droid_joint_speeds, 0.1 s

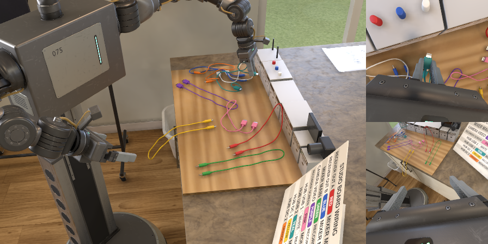R joints -50 130 43 130 -14 18 88, 431 -146 357, 4 75 -66, 100 -6 0, 110. L joints 90 98 -113 88 -53 0 -85, 322 725 111, 24 6 -97, 25 -97 0, 17. Torso joints 914. Base. Camera 1078 -603 1028, -52 59 -62, 77 63 -6

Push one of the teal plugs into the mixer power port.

[0.00, 0.00, 0.00, 0.00, 0.00, 0.00, 0.00, 0.00, -0.07, -0.12, -0.01, 0.09, -0.07, -0.37, 1.37, 0.89, 0.000, 0.000, 0.000, 0.00]
